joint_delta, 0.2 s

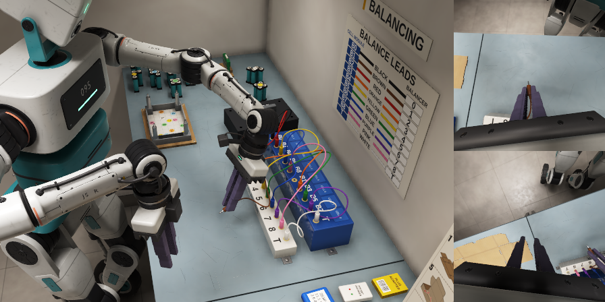R joints 112 60 -101 106 99 -91 45, 459 -300 192, 9 0 -100, 0 100 0, 24. L joints 87 2 -92 46 109 -89 84, 521 -20 87, -26 -22 -94, -64 77 0, 10. Torso joints 357. Base. Camera 730 -879 982, -19 75 -63, 97 25 0

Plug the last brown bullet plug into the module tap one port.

L578512455599411504556491
